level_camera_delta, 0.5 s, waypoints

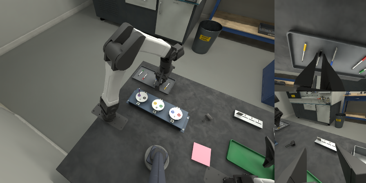R 542 505 125, -5 27 96, 99 -14 9, 75. L 141 615 476, 12 97 20, -86 0 51, 15. Camera 633, 0 83 56, 100 0 0

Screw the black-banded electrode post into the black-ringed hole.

R500500500500500500500 L500501500500500500494
